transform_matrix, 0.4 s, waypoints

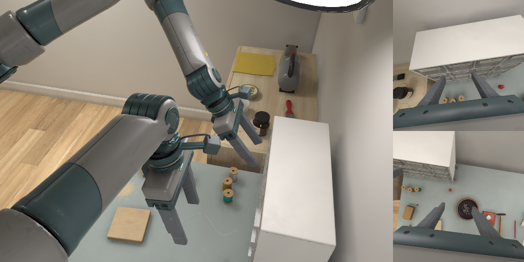R 634 25 144, 19 -1 -98, 0 -100 1, 84. L 745 339 44, 58 1 -82, 0 -100 -1, 80. Camera 749 -329 726, -19 71 -68, 97 24 -1
right matrix: 0.982 -0.004 0.190 0.634 -0.003 -1.000 -0.007 0.025 0.190 0.006 -0.982 0.144; gripper: 0.084
left matrix: 0.817 0.002 0.576 0.745 -0.002 -1.000 0.006 0.339 0.576 -0.005 -0.817 0.044; gripper: 0.080

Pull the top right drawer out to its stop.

right matrix: 0.886 0.002 0.463 0.677 0.001 -1.000 0.003 0.110 0.463 -0.002 -0.886 0.079; gripper: 0.078
left matrix: 0.823 0.003 0.568 0.681 0.001 -1.000 0.003 0.391 0.568 -0.002 -0.823 0.086
